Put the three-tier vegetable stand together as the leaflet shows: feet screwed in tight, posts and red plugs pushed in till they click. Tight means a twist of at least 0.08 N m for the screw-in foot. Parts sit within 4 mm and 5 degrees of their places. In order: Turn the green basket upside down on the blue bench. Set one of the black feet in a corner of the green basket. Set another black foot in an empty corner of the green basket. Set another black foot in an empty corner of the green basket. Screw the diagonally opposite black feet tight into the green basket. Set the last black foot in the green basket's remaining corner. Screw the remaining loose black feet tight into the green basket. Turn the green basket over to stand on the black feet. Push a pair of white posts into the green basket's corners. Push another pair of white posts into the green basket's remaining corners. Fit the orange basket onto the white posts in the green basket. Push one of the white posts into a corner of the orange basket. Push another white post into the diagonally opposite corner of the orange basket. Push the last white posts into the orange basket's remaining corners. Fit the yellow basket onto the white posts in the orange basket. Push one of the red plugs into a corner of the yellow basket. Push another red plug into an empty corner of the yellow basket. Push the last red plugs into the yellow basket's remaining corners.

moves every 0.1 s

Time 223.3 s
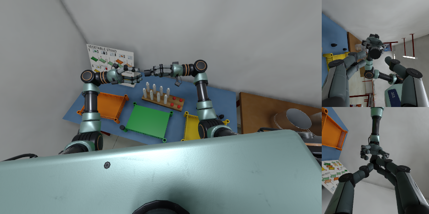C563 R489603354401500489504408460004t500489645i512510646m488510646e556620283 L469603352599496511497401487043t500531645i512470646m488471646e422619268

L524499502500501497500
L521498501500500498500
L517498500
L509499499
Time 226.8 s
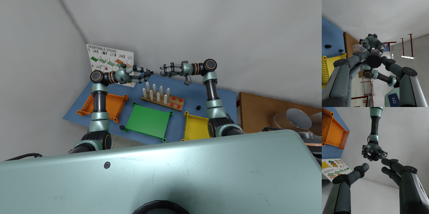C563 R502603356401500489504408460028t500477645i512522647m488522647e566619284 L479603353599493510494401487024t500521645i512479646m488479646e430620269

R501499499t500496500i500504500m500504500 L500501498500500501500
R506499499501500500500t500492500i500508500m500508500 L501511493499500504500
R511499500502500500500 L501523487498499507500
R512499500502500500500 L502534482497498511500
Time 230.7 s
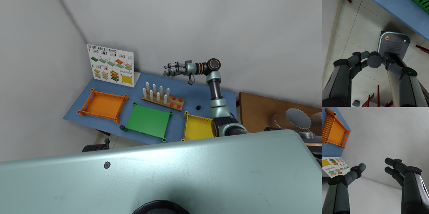C563 R506603357401500489504410458044t500469645i512530647m488530647e570618285 L433672258496600498598504520024t500521645i512479646m488479646e441607180

B499497490
B499494479
B498491467
B497488456
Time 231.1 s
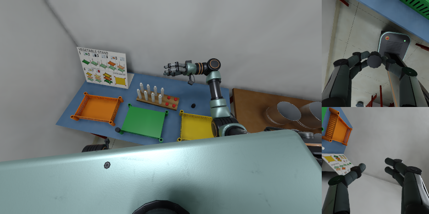C563 R506603356401501489504410458044t500469645i512530647m488530647e569618287 L433672258497600498598504520024t500521645i512479646m488479646e441606179

B496486447
B496484440
B495482433
Lt500491497m500509497 B495480427
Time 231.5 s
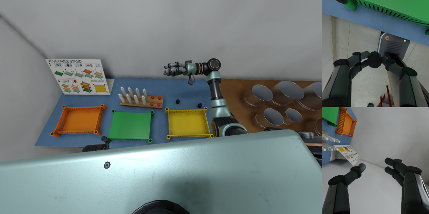C563 R506603356401501489504410458044t500469645i512530647m488530647e568618287 L433672258496600498598504520024t500521645i512479646m488479646e441606178

B495479424
B494479422
B494479421
B495480424
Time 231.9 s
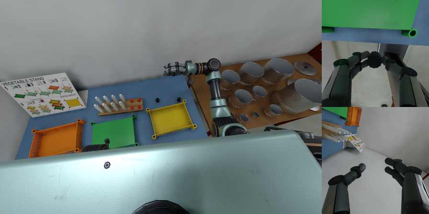C563 R506603356401500489504410458044t500469645i512530647m488530647e570618285 L433671258496600498598504520024t500521645i512480646m488479646e440606180

B495480427
B495482434
B495484439
B496486448
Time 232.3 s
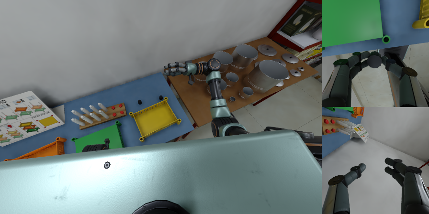C563 R506603356401500489504410458044t500469645i512530647m488530647e568618287 L433671258496600498598504520024t500521645i512480646m488479646e440607179

B497488458
B498491468
B499495478
B500498490
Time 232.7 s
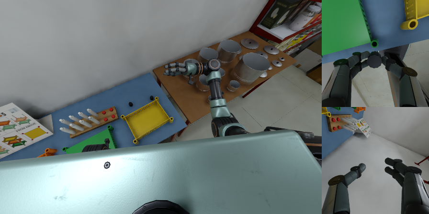C563 R506603357401500489505410458044t500469645i512530647m488530647e569618286 L432671258496600498598504520024t500521645i512480646m488479646e440607180

hold
hold
hold
hold
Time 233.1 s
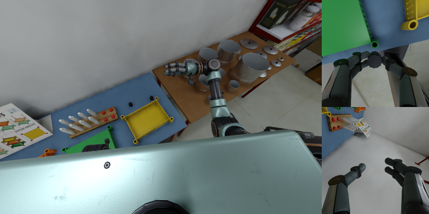C563 R506603357401501489504410458044t500469645i512530647m488530647e570618285 L433672258496600498598504520024t500521645i512480646m488479646e441607180

hold
L499506498500499500500
L497511498
L497509498
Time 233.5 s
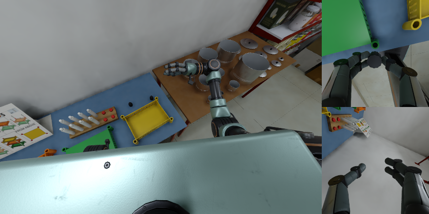C563 R506603357401500489504410458044t500469645i512530647m488530647e570618285 L432675258496600497598504521024t500521645i512480646m488479646e439607180

hold
hold
hold
L498503507500499500500
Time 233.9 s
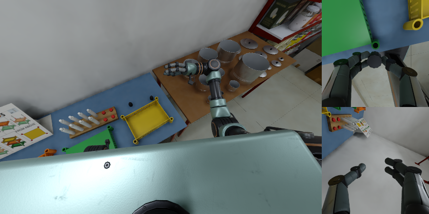C563 R506603357401500489504410458044t500469645i512530647m488530647e570618286 L432675258496600498598504521024t500521645i512480646m488479646e438607180

L495508514
L496510510500499500500
L499510503
L501509499
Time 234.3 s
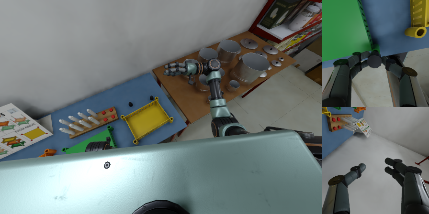C563 R506603357401501489504410458044t500469645i512530647m488530647e570618285 L431679262496600497597504522024t500521645i512480646m488479646e437610184

L501509498
L500509499
L500509500
L500505500
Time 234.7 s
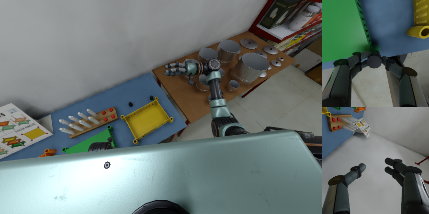C563 R506603357401500489504410458044t500469645i512530647m488530647e570618286 L431683262496600497597504522024t500520645i512480646m488479646e438611185

hold
hold
L499501499500523499500
L499501498499546498500
L499501498499554498500
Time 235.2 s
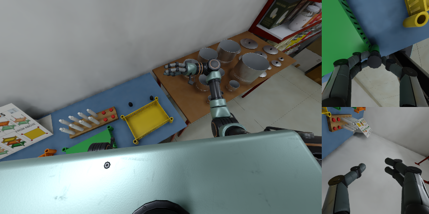C563 R506603357401500489504410458044t500469645i512530647m488530647e570618286 L431684262497600498599503489024t500521645i512480646m488479646e436610185

L499501498500554498500
L498501498500556498500
L498500498500555498500
L498500498500555498500
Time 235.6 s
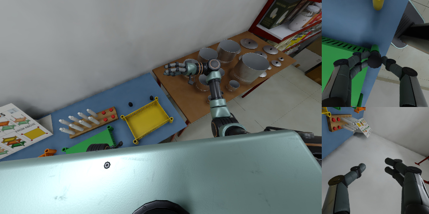C563 R506603357401500489504410458044t500469645i512530647m488530647e570618286 L430684261499600499561500421024t500521645i512480646m488480646e433609184

L498500498501556499500
L498500498500555499500
L499500498500555500500
L499501499500554500500
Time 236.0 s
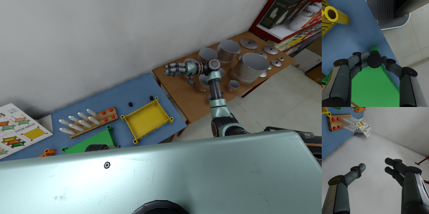C563 R506603357401500489504410458044t500469645i512530647m488530647e570618285 L430684261500600500481500402024t500521645i512480646m488480646e431608183

L499500499500554500500
L499500499500554500500
L499501500500552500500t500493498i500504499m500506498
L500500500500532500500t500498500i500501500m500502500
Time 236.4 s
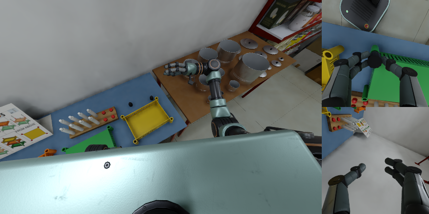C563 R506603357401500489504410458044t500469645i512530647m488530647e570618285 L430684261500600500417500444024t500521645i512480646m488480646e430609183

L500500499500512500500t500501500i500499500m500499500
Lt500502500i500498500m500498500
Lt500503500i500497500m500497500
Lt500504500i500496500m500496500
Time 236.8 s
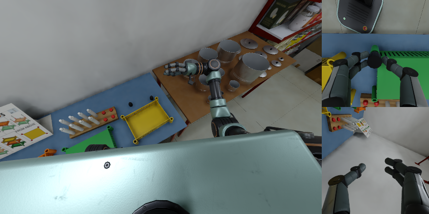C563 R506603357401500489504410458044t500469645i512530647m488530647e570618285 L430684261500600500411500454029t500523645i512478646m488477646e430609183

hold
Lt500503500
Li500498500
Lm500499501
Li500499501
Lm500499500
hold
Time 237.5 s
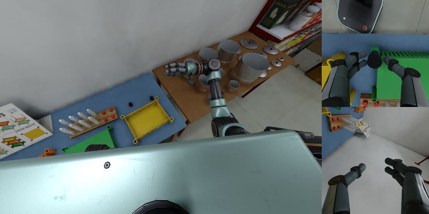C563 R506603357401500489504410458044t500469645i512530647m488530647e570618285 L430684261500600500411500453037t500528645i512473647m488473647e430609183

R499499499 L500497499
R496499500500499500500 L500487499
R494499500 L500478502t500496500i500505500m500504500
R494499500 L500476514500499500500t500497499i500503499m500502500
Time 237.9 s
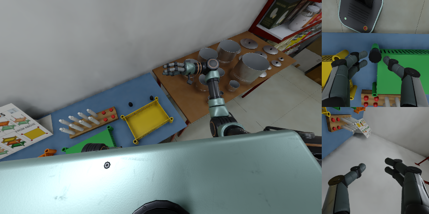C563 R505603357401500488505410458044t500469645i512530647m488530647e569618286 L430678262500600500412500453034t500526645i512475647m488475646e428608183

L500481527t500494498i500505498m500504499
L502491539500498500500t500499500i500501500m500501500
L502501547500498500500t500496500i500503500m500503500
L503505551500498500500t500500501i500500501m500501501
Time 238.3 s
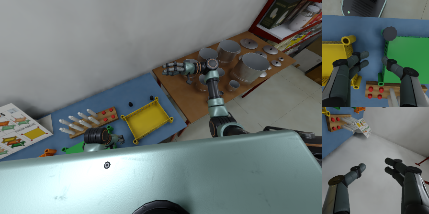C563 R504603357401501488505410458044t500469645i512530647m488530647e568618287 L430675277500600500413500451028t500523645i512478646m488477646e433619198

R500499499 L502505551500498500500t500498500i500502500m500502500
L502505549500498500500t500501500i500499500m500501500
L501505550500498500500t500501500
L501505550501497500500
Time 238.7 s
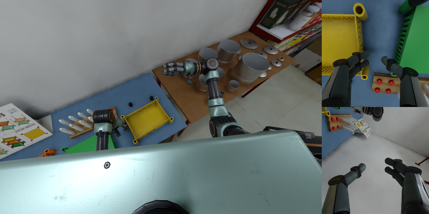C563 R504603357401501488505410458044t500469645i512530647m488530647e568618286 L431678302501600499414500448027t500522645i512478646m488478646e439627221

L502505549501497500500
L502505550
L502505550500498500500
L501505551
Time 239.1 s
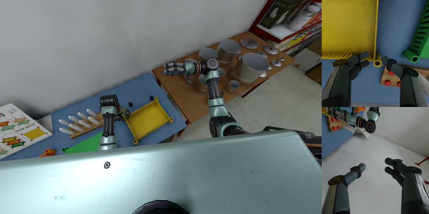C563 R504603357401500488505410458044t500469645i512530647m488530647e568618286 L431680322501600499416500445028t500523645i512478646m488478646e440628244

L502505550501498500500
L502505549501497500500
L502505549501497500500
L501505548
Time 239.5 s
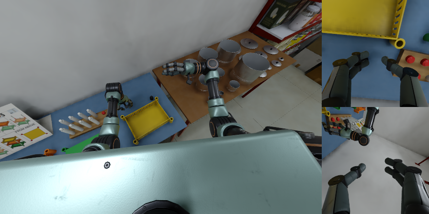C563 R504603357401501488505410458044t500469645i512530647m488530647e568618286 L432683344501600499418500442028t500523645i512478646m488478646e440622265

L501504544501498501500
L501502534
L501501521501499500500
L500500510
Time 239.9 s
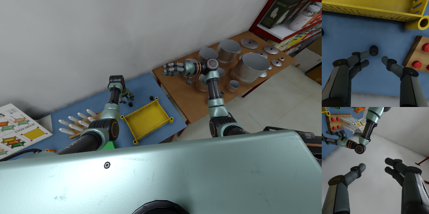C563 R504603356401500488505410458044t500469645i512530647m488530647e568618285 L433685360500600499420499441028t500523645i512478646m488478646e438613281

L500499503
hold
hold
hold
hold
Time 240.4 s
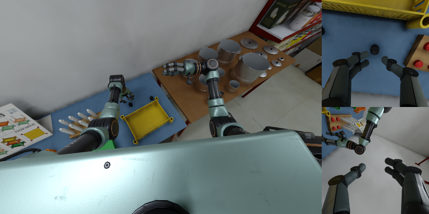C563 R504603356401500488505410458044t500469645i512530647m488530647e568618285 L433685361500600500420500441028t500523645i512478646m488478646e438613282

L500509498
L500518498
L500519498
L500515499t500497500i500503500m500504500
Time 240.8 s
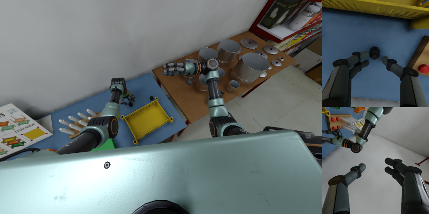C563 R504603356401500488505410458044t500469645i512530647m488530647e568618285 L433691361500600500420500441028t500523645i512478646m488478646e438611284

L499512499t500499500i500501500m500501500
L499508499t500495499i500504499m500504499
L500504499t500500501i500500501m500501500
Lt500496499i500503499m500503499
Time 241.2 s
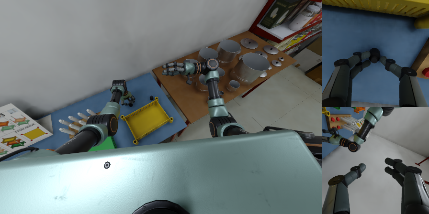C563 R504603356401500488505410458044t500469645i512530647m488530647e568618285 L433696361500600500420500441021t500519645i512480646m488481646e438610286

L500499499t500500501i500502501m500501501
Lt500498500i500502500m500501500
Li500502501m500501501
Lt500496500i500505500m500504500
Lt500496500i500505500m500504500
Lt500496500i500506500m500505500
